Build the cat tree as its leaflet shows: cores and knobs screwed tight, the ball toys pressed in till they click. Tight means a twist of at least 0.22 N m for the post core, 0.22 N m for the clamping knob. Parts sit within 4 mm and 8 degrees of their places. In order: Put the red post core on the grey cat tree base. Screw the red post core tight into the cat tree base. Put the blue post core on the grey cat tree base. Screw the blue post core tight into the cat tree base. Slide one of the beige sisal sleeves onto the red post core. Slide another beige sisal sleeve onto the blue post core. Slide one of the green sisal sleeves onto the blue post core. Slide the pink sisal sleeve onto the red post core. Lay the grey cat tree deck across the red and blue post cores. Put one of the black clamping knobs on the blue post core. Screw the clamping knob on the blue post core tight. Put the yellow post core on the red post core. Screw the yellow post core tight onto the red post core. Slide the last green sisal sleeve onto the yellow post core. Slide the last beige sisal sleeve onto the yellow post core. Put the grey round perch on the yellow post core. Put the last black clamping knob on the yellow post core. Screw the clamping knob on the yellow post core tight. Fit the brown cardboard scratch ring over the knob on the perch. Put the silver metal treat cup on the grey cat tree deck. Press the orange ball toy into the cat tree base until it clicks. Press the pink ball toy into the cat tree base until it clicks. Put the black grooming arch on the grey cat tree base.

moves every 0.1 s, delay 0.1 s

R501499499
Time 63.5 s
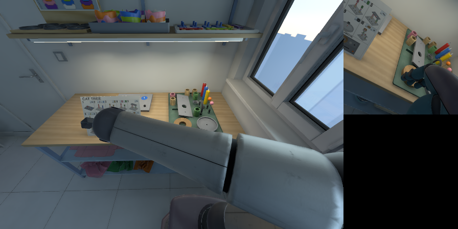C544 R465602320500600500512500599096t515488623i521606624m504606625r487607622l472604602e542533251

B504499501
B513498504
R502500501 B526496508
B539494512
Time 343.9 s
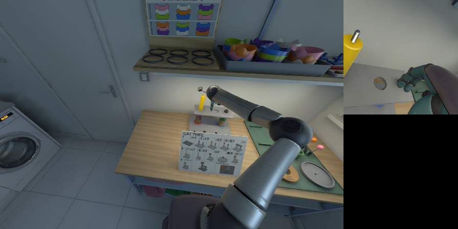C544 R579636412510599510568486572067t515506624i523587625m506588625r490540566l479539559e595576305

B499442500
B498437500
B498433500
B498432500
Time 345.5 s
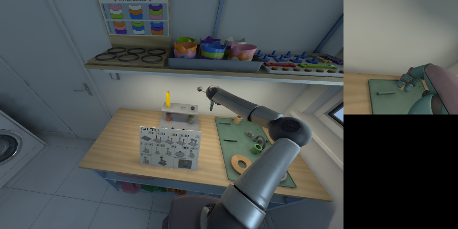C544 R578636412509599510568487572067t515506624i523587625m506588625r490540566l479539559e594576305

hold
hold
hold
R507503491503504501500
R515507483505508502500
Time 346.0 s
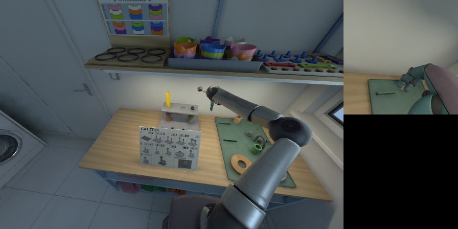C544 R578636412509599510568487572067t515506624i523587625m506588625r490540566l479539559e594576305

R528514469510515504500
R538519458513521506500
R547525449516526508500e528496458
R552527444518528509500e529499455
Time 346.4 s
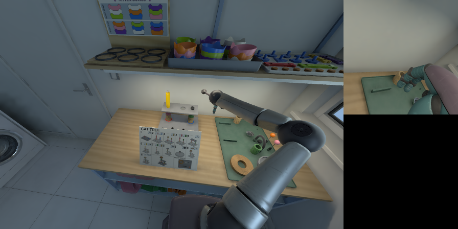C544 R586640403507598519579483558067t515506624i523587625m506588625r490540566l479539559e600574295

R554529442519529509500e528503455
R554529442520530509500e526506456
R555531444521531508500e524510461
R557532447521532506500e524516466
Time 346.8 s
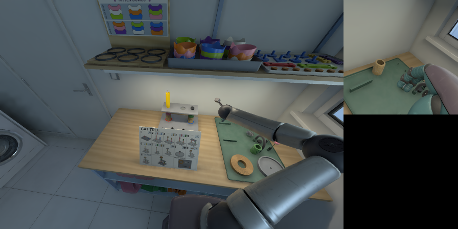C544 R603649386507593536595482527067t515506624i523587625m506588625r490540566l479539559e609575281

R559533451522533503500e523523474
R561534457523534501500e522529482
R563535463524535498500e521536492
R564536469524535496500e519543501
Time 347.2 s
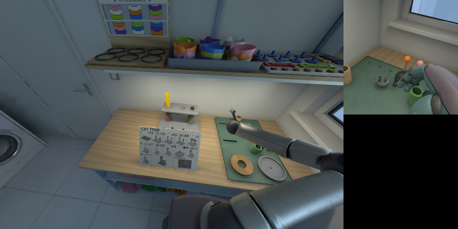C544 R620658374517584551599484493067t515506624i523587625m506588625r490540566l479539559e614580275

R565536476524536493500e517549510
R565536481524536491500e513555518
R564537485523536489500
R563538487522535489500
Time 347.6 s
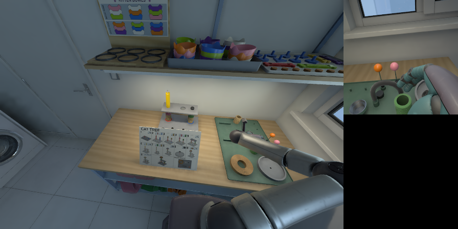C544 R644670365547566559585486449067t515506624i523587625m506588625r490540566l479539559e620599278

R555542489520530490500
R544544491516525492500
R528542494510516494500
R515536496506509497500
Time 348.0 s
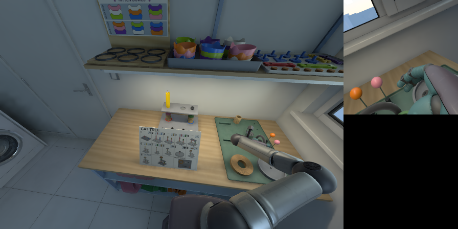C544 R662683362570548552563492423067t515506624i523587625m506588625r490540566l479539559e620616285

R506523498e498523507
R501512498
R499504499500501500500
hold
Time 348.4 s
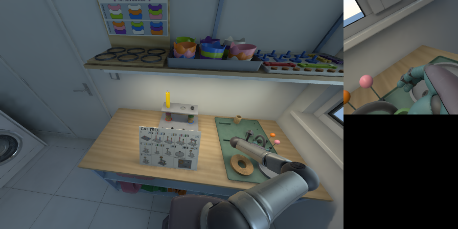C544 R665690361574545550559494419067t515506624i523587625m506588625r490540566l479539559e620621287

hold
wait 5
R498499499
hold
hold
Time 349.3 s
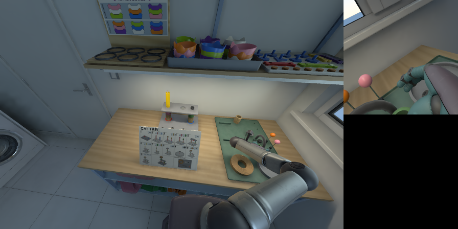C544 R664690361574545550558494419067t515506624i523587625m506588625r490540566l479539559e620621287

hold
R498508503
R496519507
R496531507
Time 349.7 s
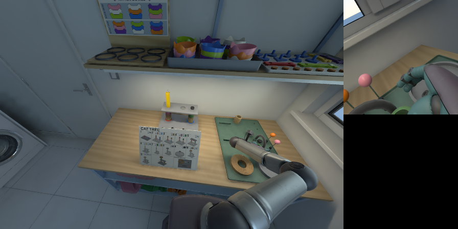C544 R664692362574545549558494419067t515506624i523587625m506588625r490540566l479539559e619622288

R496537505
R498533502
R498526500
R499516499
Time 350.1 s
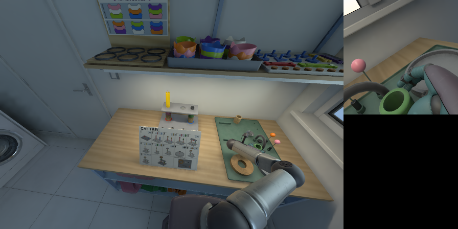C544 R663702364574545550558494419067t515506624i523587625m506588625r490540566l479539559e617629292

hold
hold
Rt500508500i500494500m500494500
Rt500512500i500488500m500488500
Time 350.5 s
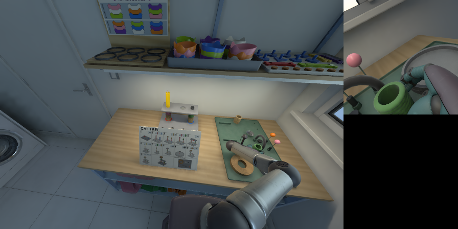C544 R663704364574545550558494419064t515508624i523586625m506587625r490540566l479539559e617631292

Rt500502500i500497500m500495500
Rt500509500i500497500m500497500r500500499l500500499
Rt501521497i499492499m500494498r500500497l501501498
Rt503535492i499483498m499486496l501500497
